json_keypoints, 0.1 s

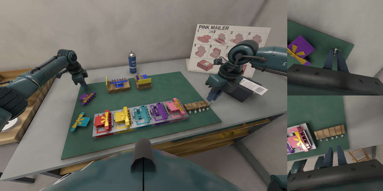R 438 -308 955, 0 0 -100, 23 -97 0, 14. L 620 366 866, 10 3 -99, 92 37 11, 13. Base. Head 0 46. Camera 110 0 1309, 70 0 -72, 0 -100 0
{"right": {"points": [437.9, -308.1, 1075.5, 434.2, -291.7, 955.5, 441.8, -324.7, 955.5]}, "left": {"points": [607.2, 362.4, 985.2, 635.2, 372.1, 867.7, 604.4, 359.8, 864.1]}, "base": [0.0, 0.0, 0.000], "head": [-0.001, 0.800]}

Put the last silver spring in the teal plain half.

{"right": {"points": [437.7, -308.0, 1075.3, 434.0, -291.6, 955.3, 441.6, -324.6, 955.4]}, "left": {"points": [607.2, 362.5, 979.1, 635.2, 372.1, 861.6, 604.3, 359.8, 858.0]}, "head": [0.000, 0.800]}
